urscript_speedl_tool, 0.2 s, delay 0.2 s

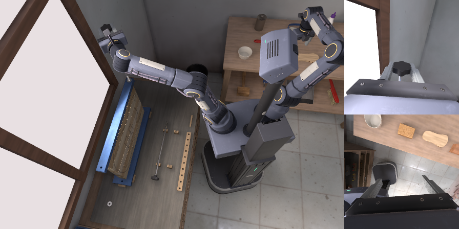R 631 1117 986, 0 100 0, 98 0 19, 110. L -359 728 805, -43 7 90, 90 0 43, 44. Base. Camera 1517, -8 89 45, 100 9 0

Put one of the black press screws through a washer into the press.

speedl(in_tool([0.000, 0.000, 0.000, 0.00, 0.00, 0.00]), a=5) # right
rq_move(0) # right
speedl(in_tool([-0.036, 0.000, 0.002, 0.00, 0.00, 0.00]), a=5) # left
rq_move(175) # left
set_base([0.000, 0.000, 0.00])
